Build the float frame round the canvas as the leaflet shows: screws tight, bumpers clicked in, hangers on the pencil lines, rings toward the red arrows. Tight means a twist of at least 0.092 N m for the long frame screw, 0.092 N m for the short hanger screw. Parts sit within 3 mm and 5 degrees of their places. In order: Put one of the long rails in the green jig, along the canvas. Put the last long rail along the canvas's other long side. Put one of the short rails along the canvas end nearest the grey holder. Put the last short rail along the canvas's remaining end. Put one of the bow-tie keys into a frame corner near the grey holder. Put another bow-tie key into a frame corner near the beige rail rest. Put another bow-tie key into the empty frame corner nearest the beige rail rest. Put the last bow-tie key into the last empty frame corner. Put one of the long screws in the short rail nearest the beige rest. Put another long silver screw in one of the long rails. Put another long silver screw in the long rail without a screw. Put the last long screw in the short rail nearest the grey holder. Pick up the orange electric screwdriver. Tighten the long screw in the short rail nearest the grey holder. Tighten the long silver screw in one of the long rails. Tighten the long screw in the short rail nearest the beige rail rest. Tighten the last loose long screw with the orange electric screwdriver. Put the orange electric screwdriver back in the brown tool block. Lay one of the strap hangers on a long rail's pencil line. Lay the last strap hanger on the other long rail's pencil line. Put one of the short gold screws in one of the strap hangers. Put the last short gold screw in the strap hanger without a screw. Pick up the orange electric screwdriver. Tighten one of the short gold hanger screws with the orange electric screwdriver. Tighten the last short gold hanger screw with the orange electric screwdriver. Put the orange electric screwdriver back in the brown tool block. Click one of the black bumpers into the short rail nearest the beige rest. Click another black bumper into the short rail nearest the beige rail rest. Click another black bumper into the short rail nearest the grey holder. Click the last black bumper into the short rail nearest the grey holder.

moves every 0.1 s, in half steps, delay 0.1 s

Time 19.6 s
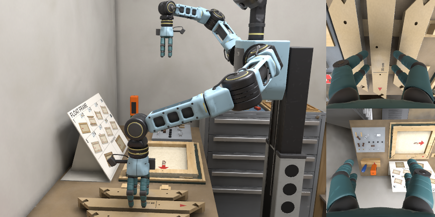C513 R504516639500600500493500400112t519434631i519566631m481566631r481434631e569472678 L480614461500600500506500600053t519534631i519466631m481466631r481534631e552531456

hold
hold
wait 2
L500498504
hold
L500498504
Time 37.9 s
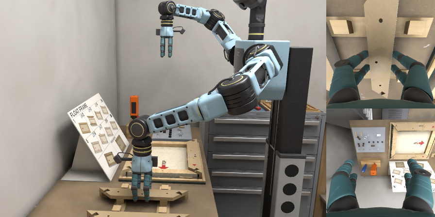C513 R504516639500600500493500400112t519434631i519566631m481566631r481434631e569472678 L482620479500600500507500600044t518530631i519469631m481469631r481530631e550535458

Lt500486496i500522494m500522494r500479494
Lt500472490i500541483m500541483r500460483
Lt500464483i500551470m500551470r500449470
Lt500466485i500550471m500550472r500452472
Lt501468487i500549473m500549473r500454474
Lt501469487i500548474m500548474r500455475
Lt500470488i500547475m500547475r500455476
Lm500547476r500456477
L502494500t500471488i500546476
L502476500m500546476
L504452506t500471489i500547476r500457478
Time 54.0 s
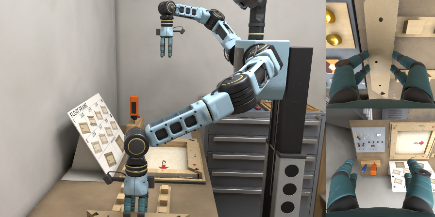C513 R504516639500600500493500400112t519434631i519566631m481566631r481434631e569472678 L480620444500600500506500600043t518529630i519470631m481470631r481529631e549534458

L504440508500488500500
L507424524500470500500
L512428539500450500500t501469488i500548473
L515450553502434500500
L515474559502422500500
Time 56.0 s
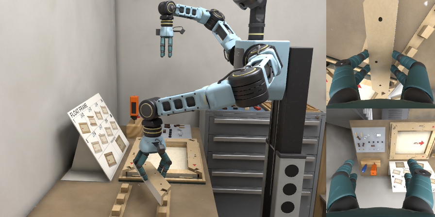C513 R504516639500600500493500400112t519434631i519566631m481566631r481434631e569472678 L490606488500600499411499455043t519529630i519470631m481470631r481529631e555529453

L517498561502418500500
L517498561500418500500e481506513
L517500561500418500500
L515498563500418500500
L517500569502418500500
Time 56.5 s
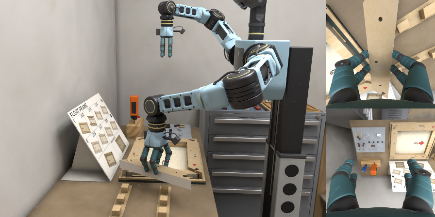C513 R504516639500600500493500400112t519434631i519566631m481566631r481434631e569471678 L493606502500600500454499411043t519529630i519470631m481470631r481529631e551531456

L520498581502420500500
L522510585502436500500
L522526579500462500500
L517540559500484500500t499470489m500547474
L512538533
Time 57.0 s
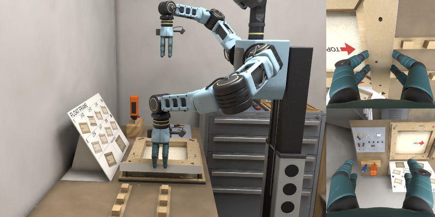C513 R504516639500600500493500400112t519434631i519566631m481566631r481434631e569471678 L497610518500600500493500400043t519529630i519470631m481470631r481529631e546536462

L505526514
hold
L502504500
hold
hold
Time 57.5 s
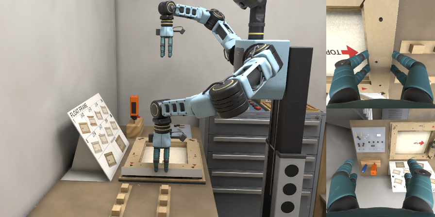C513 R504516639500600500493500400112t519434631i519566631m481566631r481434631e569471678 L498614520500600500493500400043t518529630i519470631m481470631r481529631e545538463

L502498500
hold
hold
L502498498
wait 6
L504502508
L505504514
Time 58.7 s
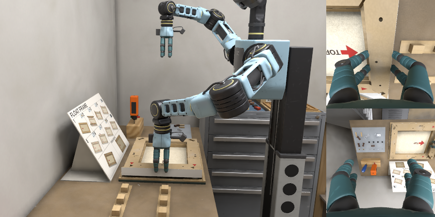C513 R504516639500600500493500400112t519434631i519566631m481566631r481434631e569471678 L498614520500600500493500400043t518529630i519470631m481470631r481529631e545538463

L507506516
L505504514
L502504510
L502504506
L502504504
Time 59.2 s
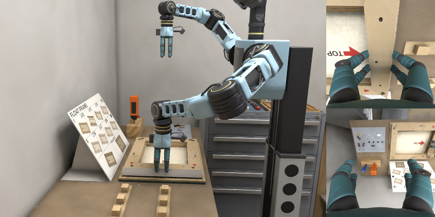C513 R504516639500600500493500400112t519434631i519566631m481566631r481434631e569471678 L498616522500600500493500400043t518529630i519470631m481470631r481529631e544540464

L502504502
L502504502
L502506502
L502506500
L502506500
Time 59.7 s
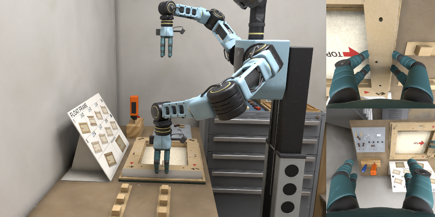C513 R504516639500600500493500400112t519434631i519566631m481566631r481434631e569471678 L498617523500600500493500400043t518529630i519470631m481470631r481529631e544540465

L502506500
L502506500
L502506500
L502504500
L502504500
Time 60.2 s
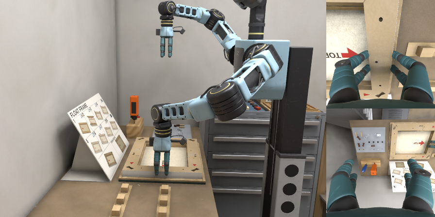C513 R504516639500600500493500400112t519434631i519566631m481566631r481434631e569471678 L498619523500600500493500400043t518529630i519470631m481470631r481529631e544541465

hold
Li500548472m500548473r500453473
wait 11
Rt500512500i500488500m500488500r500512500 Lt500484497i500528491m500527491r500473491
L502498500t500499500i500499500m500499500r500499500
Rt500511500i500489500m500489500r500511500 L502480500t500502500i500498500m500498500r500502500
Rt500510499i500490499m500490499r500510499 L504456496t500504500i500496500m500496500r500504500e498478490
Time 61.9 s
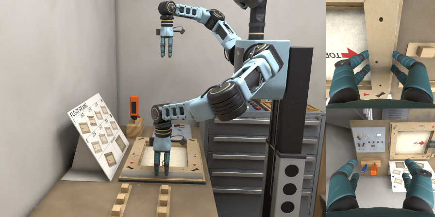C513 R504516639500600500493500400095t519445631i519556632m481556632r481444632e569472678 L498618523500600500493500400046t518531630i519469631m481469631r481531631e544541465

Rt500511498i500490500m500490500r500510500 L505430482t500507500i500494500m500494500r500507500
Rt500511493i500489495m500489495r500511495 L512414459i500494500
Rt500515485i500488488m500488488r500512488 L517412429i500496500
Rt500515483i500483482m500483482r500517482 L523418405500500498500t500501501
Rt500512486i500486484m500486484r500514484 L525424389
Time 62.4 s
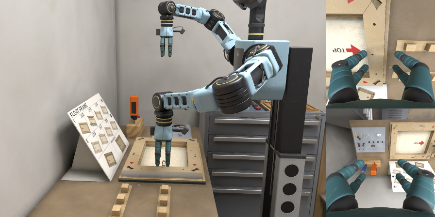C513 R504516639500600500493500400064t519461624i519542627m481542627r481458627e569472678 L499605517499600500493500400059t518538630i519463631m481463631r481537631e548534459

Rt500509491i500489488m500489488r500511488 L525430387
Rt500509496i500491493m500491493r500509493 L519442405
Rt500510498i500492496m500492496r500508496 L515458431
Rt500505499i500491498m500491498r500509498 L510476461
Rt500502500i500499499m500499499r500501499
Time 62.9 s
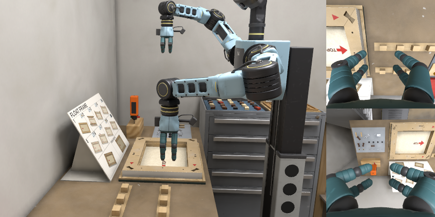C513 R504516639500600500493500400028t519479609i519524610m481524610r481476610e569472678 L504591496500600501493501400059t518538631i519462631m481462631r481538631e563523449

Rt500506497i500494496m500494496r500506496
Rt500502500i500497500m500497500r500503500
Rt500503498i500493497m500493497r500507497
Rt500499501i500501501m500501501r500499501 B500501501
Rt500499501i500500501m500500501r500500501 B500506510
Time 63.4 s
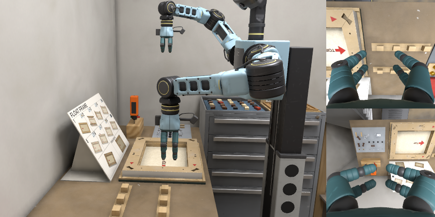C513 R504516639500600500493500400015t519485608i519516608m481516608r481484608e569472678 L504590494500600500493500400059t518538631i519462631m481462631r481538631e565522448

Ri500501502m500501502r500499502 B500516526
Rt500499501 B499527544
B498535558
B498539565
B498540565
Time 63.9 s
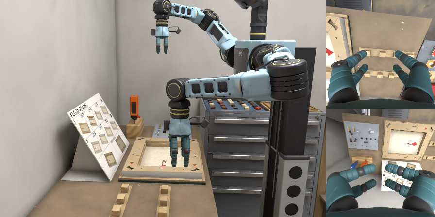C513 R496516618500600499504499400017t519484609i519517609m481517609r481483609e557472663 L513590474500600500505500400059t518538631i519462631m481462631r481538631e579522435

B498536558
B499528546
B499517529
hold
hold
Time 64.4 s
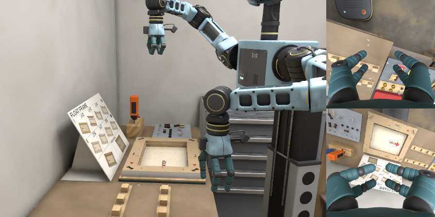C513 R491516579500600501523501403017t519484609i519517609m481517609r481483609e542472637 L534590440500600501523501403059t518538631i519462631m481462631r481538631e604522415

hold
hold
hold
hold
hold
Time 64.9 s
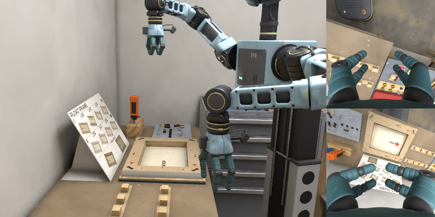C513 R491516580500600500523500403017t519484609i519517609m481517609r481483609e542472636 L533590441500600500523500403059t518538631i519462631m481462631r481538631e605522415

hold
hold
hold
R498500508
R495500518502502504500
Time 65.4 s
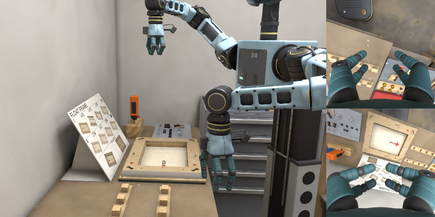C513 R491516580500600500523500403017t519484609i519517609m481517609r481483609e542472636 L533590441500600500523500403059t518538631i519462631m481462631r481538631e605522415

R486500537504502506500e514494507
R479500557504504508500e525490513
R472500579506506510500e533490516
R469502602507506514500e539492524
R468502624509508514500e547494528
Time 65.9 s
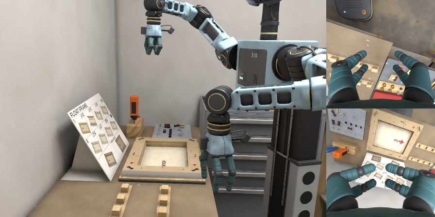C513 R487516588496600502521503402017t519484609i519517609m481517609r481483609e545471639 L533590441500600500523500403059t518538631i519462631m481462631r481538631e605522415

R471504644511508513500e554496531
R478508663513508513500e560500535
R489516679513508513500e566506539
R503526690511506511500e570514543
R518540697510504508500e570522543
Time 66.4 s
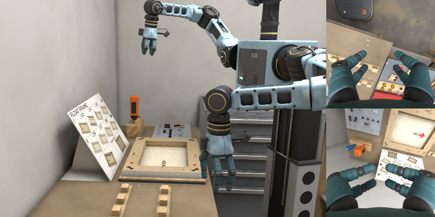C513 R480518619487599509515511402017t519484609i519516609m481516609r481484609e557471647 L533590441500600500523500403059t518538631i519462631m481462631r481538631e605522415

R534554697510502504500e570530543
R549572690508500500500e568538541
R563590677506496498500e564546541
R572608659504492494500e560554539
R577624636504488490500e552560536
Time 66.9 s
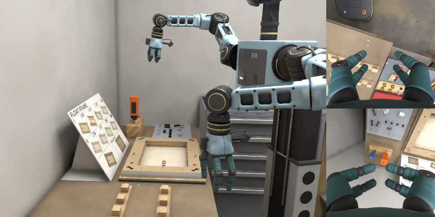C513 R489533664484598512514515402017t519484609i519516609m481516609r481484609e576481658 L533590441500600500523500403059t518538631i519462631m481462631r481538631e605522415

R579636610501484488500e544564532
R576644584499478486500e537566528
R573646561495474486500e529568525
R568644539495472486500e523566521
R561636519495470486500e517564517
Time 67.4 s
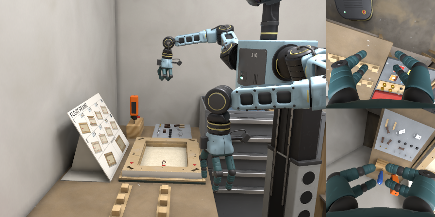C513 R503560684490599509527511404017t519484609i519516609m481516609r481484609e583493663 L533590441500600500523500403059t518538631i519462631m481462631r481538631e605522415

R552624503495470488500e513558513
R546610494494470490500e508550510
R537596488494474492500e504546508
R531578486496476492500e502540506
R523562485496480494500e500530504
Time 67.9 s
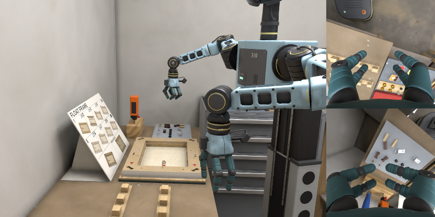C513 R515588685497600502550503413017t519484609i519516609m481516609r481484609e586507666 L533590441500600500523500403059t518538631i519462631m481462631r481538631e605522415

R519544487498484496500e502520502
R514526491498490498500
R508512496
hold
hold
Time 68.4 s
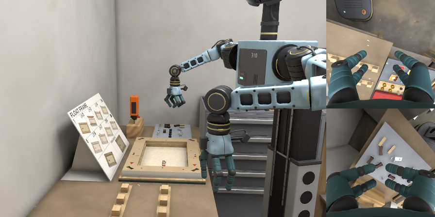C513 R518596683500600500558500418017t519484609i519516609m481516609r481484609e586510667 L533590441500600500523500403059t518538631i519462631m481462631r481538631e604522415

hold
hold
R502498498
hold
R502498496
R502498498
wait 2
R502504500
R502516500500502500500
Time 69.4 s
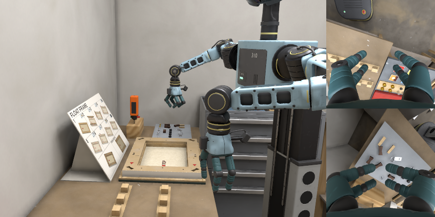C513 R518596683500600500558500418017t519484609i519516609m481516609r481484609e586510667 L533590441500600500523500403059t518538631i519462631m481462631r481538631e604522415

R504552500
R504586500500502500500
R504604502500502500500
R502598502
R504572502502502500500
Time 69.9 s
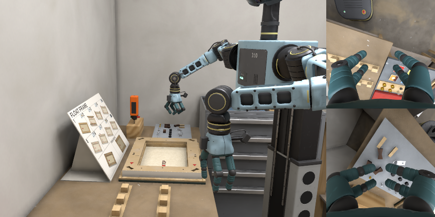C513 R518609683500600499557499418017t519484609i519516609m481516609r481483609e580512667 L534590441500600500523500403059t518538631i519462631m481462631r481538631e605522415

R504546500
hold
hold
R502500498
hold
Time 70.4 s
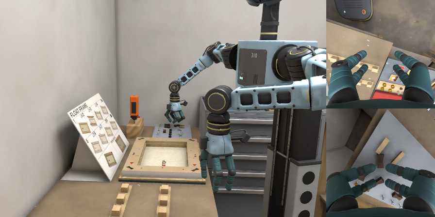C513 R518619683501600500556500417017t519484609i519516609m481516609r481484609e574514667 L533590441500600500523500403059t518538631i519462631m481462631r481538631e605522415

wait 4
R502498500
hold
hold
R502508500
R502516500500500502500
R502524500
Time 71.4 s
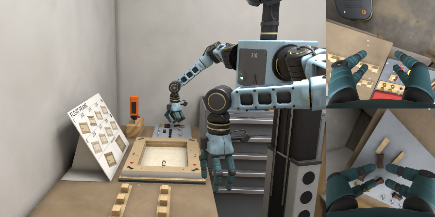C513 R518620683500600500556500417017t519484609i519516609m481516609r481483609e573515667 L533590441500600500523500403059t518538631i519462631m481462631r481538631e605522415

R500524500
R502518500
R502512500
R504506500500502500500
hold
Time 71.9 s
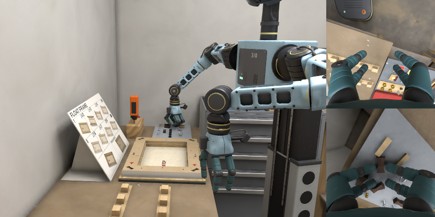C513 R518624683500600500556500417017t519484609i519516609m481516609r481483609e571516667 L533590441500600500523500403059t518538631i519462631m481462631r481538631e605522415

hold
hold
Rt500505500i500495500m500495500r500505500
hold
Rt500505500i500495500m500495500r500505500
Rt500505500i500495500m500495500r500505500
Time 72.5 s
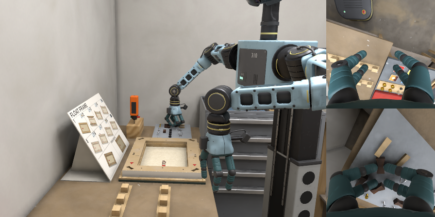C513 R518624683500600500555500417008t519488609i519512609m481512609r481488609e570516667 L533590441500600500523500403059t518538631i519462631m481462631r481538631e605522415

Rt500505500i500495500m500495500r500505500
Rt500501500i500499500m500495500r500505500
Rt500499500i500501500m500495500r500505500
Rt500502499i500497498m500499499r500501499
Rt500504498i500495497m500498497r500502497
hold
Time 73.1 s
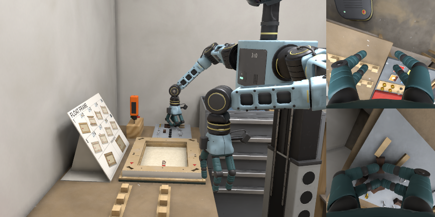C513 R518624683500600500555500417002t519492609i519509609m481507608r481493608e570516667 L533590441500600500523500403059t518538631i519462631m481462631r481538631e605522415

Rm500497498r500503498
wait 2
R502478500
R498456494e530492505
R483438471500498502500e536488502
R463436442502496504500e522492501
R440454411504494506500e494500500
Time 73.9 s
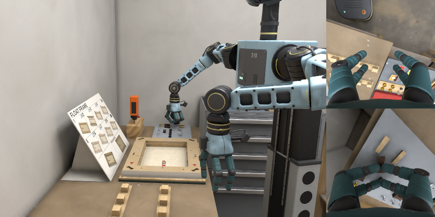C513 R516617681499600500556501417001t519492609i519509609m481506608r481494608e575514667 L534590441500600500523500403059t518538631i519462631m481462631r481538631e605522415

R425476392506494506500
R414492380508494508500
R414498376508494508500
R414500374508494508500
R418500374508492508500
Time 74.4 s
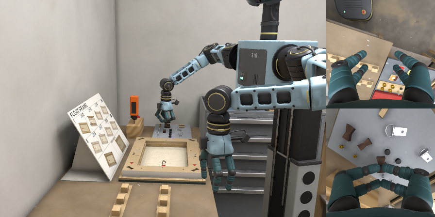C513 R499613658495600506559508420001t519492609i519509609m481506608r481494608e564517666 L533590441500600500523500403059t518538631i519462631m481462631r481538631e604522415

R416500376508492508500
R416500376506492508500
R416500376506494508500
R416500376508494508500
R418500378508494508500e398524427
